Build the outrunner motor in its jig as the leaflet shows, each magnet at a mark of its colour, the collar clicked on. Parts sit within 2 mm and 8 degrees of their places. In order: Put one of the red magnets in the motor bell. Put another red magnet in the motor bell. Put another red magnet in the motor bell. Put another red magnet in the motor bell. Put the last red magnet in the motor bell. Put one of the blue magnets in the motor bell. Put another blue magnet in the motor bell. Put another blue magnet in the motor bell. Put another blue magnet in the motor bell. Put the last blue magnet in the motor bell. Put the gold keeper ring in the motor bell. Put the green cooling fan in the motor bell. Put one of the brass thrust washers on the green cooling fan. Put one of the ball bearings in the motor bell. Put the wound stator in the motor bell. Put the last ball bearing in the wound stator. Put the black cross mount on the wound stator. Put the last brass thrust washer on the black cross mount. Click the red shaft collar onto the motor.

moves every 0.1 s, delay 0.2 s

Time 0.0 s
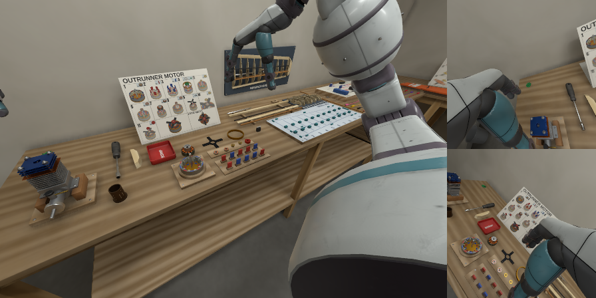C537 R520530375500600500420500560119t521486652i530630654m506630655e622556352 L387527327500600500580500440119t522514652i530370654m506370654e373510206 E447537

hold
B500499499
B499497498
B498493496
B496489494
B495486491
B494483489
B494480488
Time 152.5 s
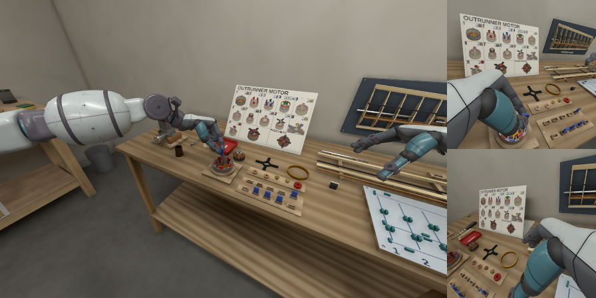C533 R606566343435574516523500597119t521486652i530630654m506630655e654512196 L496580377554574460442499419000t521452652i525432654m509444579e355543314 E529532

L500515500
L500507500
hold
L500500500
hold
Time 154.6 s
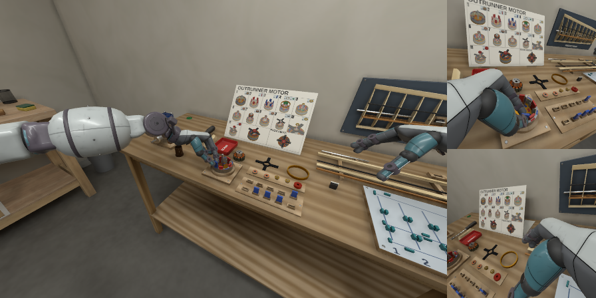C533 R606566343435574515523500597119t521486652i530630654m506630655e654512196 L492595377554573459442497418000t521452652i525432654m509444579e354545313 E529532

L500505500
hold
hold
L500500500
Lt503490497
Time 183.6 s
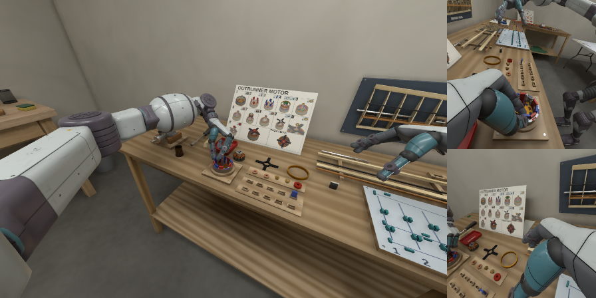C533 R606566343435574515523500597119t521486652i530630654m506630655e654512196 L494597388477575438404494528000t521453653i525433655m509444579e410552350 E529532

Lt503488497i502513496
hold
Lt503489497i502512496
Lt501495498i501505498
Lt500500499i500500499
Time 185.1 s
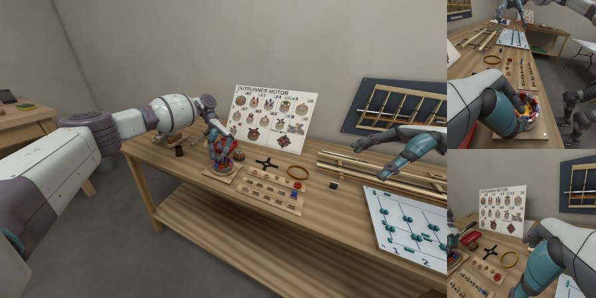C533 R606566343435574515523500597119t521486652i530630654m506630655e654512196 L495597388477575438404494528002t521458653i524427655m509445581e410553350 E529532

Lm500500504
Lm500500503
hold
L500495502t500501500i500499500m500500503
L500488504m499500504
L501476505
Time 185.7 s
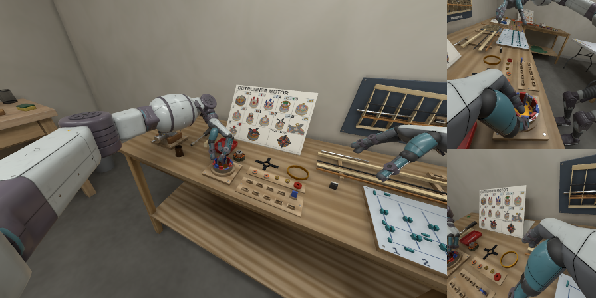C533 R606566343435574515523500597119t521486652i530630654m506630655e654512196 L494597388477575438404494528002t522458653i524426655m509446589e410553350 E529532

L502464505
L510463497500496500500
L522472486500490500500
L527484481500485499500
L527493480500482499500e475498493
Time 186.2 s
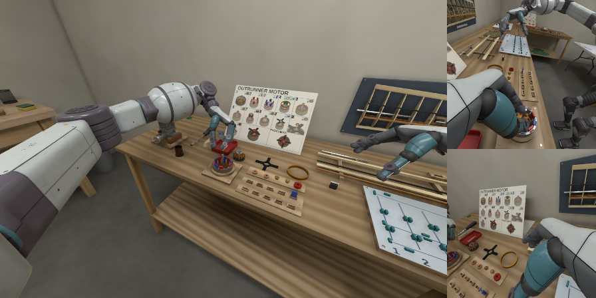C533 R606566343435574515523500597119t521486652i530630654m506630655e654512196 L498582389480575437403494524003t521459653i524425655m508446593e411548350 E529532

L526500481500481499500e474498492
L525501482500480499500e472500489
L523499483500480498500e474500489
L521500482500480498500e475499489
L520501483500480499500
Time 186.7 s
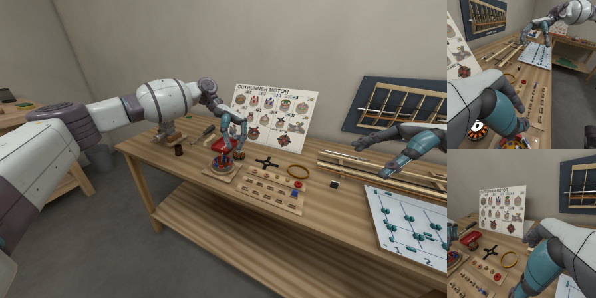C533 R606564342435574515523500597119t521486652i530630654m506630655e654511196 L513578378501575434401494492003t521459653i524425655m508446593e399545346 E529532

L520501483501480499500
L521500484501480498500
L521500483500480498500
L520501483500480499500
L520501483501480499500e488488493
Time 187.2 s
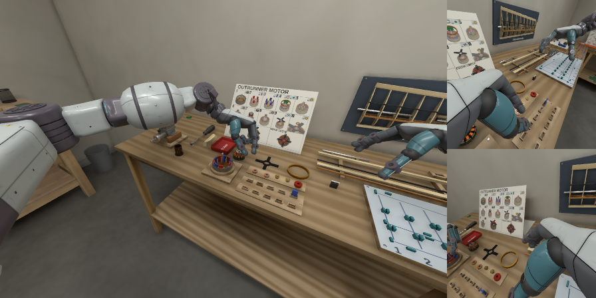C533 R606564342435574515523500597119t521486652i530630654m506630655e654511196 L525577369525575439410496457003t521459653i524425655m508446593e388544340 E529532

L521501483501481499500e492485495
L521500482501481499500
L522500481500481499500
L522501480500481499500
L524501480501482499500e512502507
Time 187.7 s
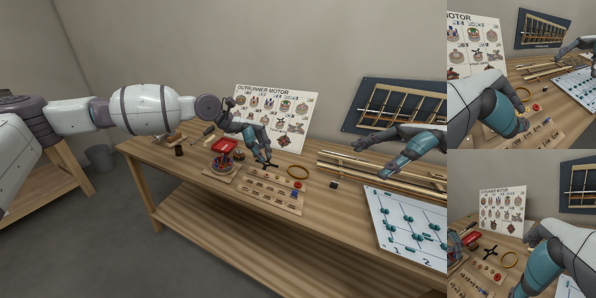C533 R606565343435574515523500597119t521486652i530630654m506630655e654512196 L538578361546575452431497428003t521459653i524425655m508446593e383539338 E529532

L527500479501482499500
L529505477500481500500
L532508476500481500500
L527521479500485499500
L519534487e524520510
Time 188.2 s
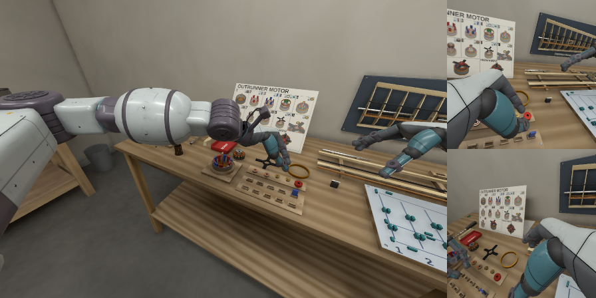C533 R606563342435574515523500597119t521486652i530630654m506630655e654511196 L552578350560575471459497409003t521459653i524425655m508446593e391537342 E529532

L509540494e514521504
L502538498e505520501
L499532499e502516500
L500522500
L500512500
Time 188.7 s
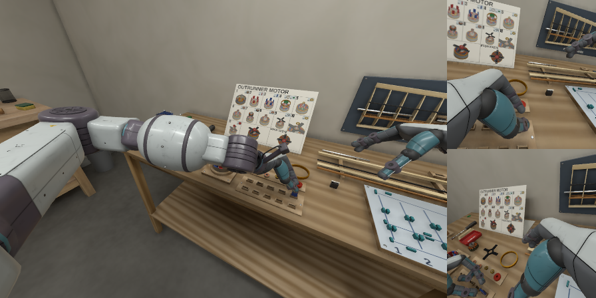C533 R606564342435574515523500597119t521486652i530630654m506630655e654511196 L559596345563574477468498405003t521459653i524425655m508446593e402548347 E529532

L500505500
hold
hold
Lt500497500i500503500
L499500500t500494500i501506500
Li501506500
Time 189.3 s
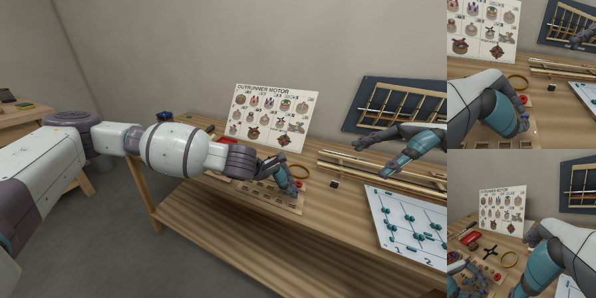C533 R606564342435574515523500597119t521486652i530630654m506630655e654511196 L559601345563574477468498405003t522459653i524425655m508446593e402551347 E529532

Lt500495500i501507500
Lt500495500i501506500
Lt500497499i500504498
Lt500492497i501508496m501500497
L500500500t501487495i502512495m501501496
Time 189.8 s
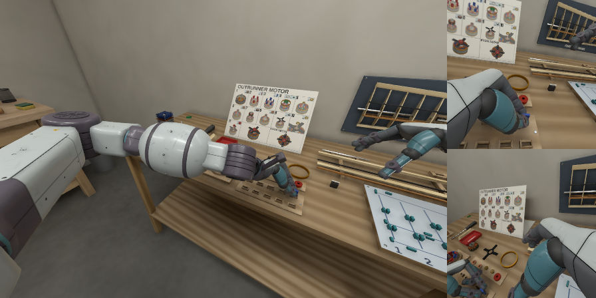C533 R606564342435574515523500597119t521486652i530630654m506630655e654511196 L559601345563574477468498405000t522453654i525432656m508446593e402551347 E529532

L500498500i502513495
L500490500m500500496
L500480500501499500500m500500496
L500470500500495500500m500500496e503484502
L498463500500491500500m500500496
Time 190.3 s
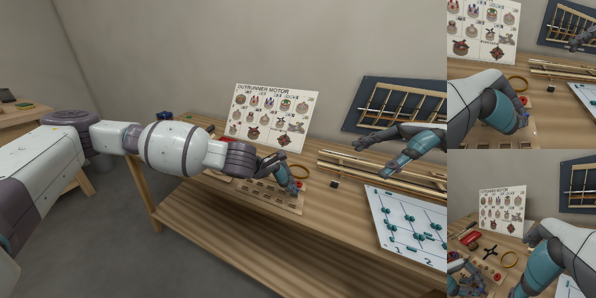C533 R606564342435574515523500597119t521486652i530630654m506630655e654511196 L559598345563574477468498405000t521452653i525432655m509446588e402550347 E529532

L490460502500487501500
L481462506500484501500m500500496
L472473511500483500500e488486495
L465486515500482500500m500500497e484490492
L462494516500482501500e481496492
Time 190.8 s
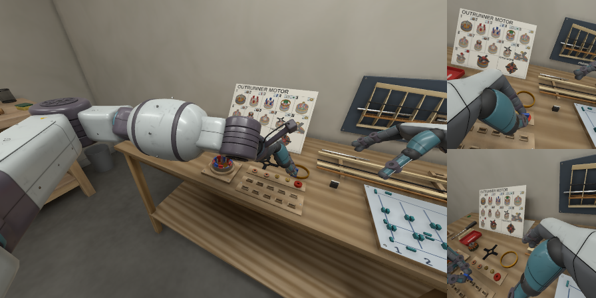C533 R606564342435574515523500597119t521486652i530630654m506630655e654511196 L553579348566574492490498401000t521452653i525432655m509446582e401543347 E529532

L463500515500482501500m500499498e483499493
L464502516500482501500e486500493
L464500516500482501500e486499493
L462501516500482501500e486501493
L461501516500482501500e486500492
